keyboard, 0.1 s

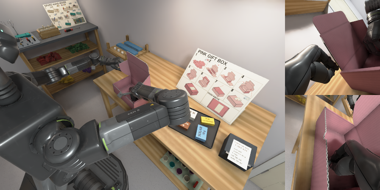R -65 694 632, -2 100 6, -28 -6 96, 0, tips 12 46 122, 21 48 125, 3 48 124, -12 51 122, -27 53 110. L -136 597 823, 71 69 -16, -67 72 15, 0, tips 11 -46 120, 23 -46 124, 3 -53 126, -13 -51 122, -28 -53 109. Base. Camera 1530, 0 72 70, 100 0 0

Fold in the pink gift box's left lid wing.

R> thumb -1 -5 3 index 0 2 2 middle 0 2 1 L> d5 s8 q4
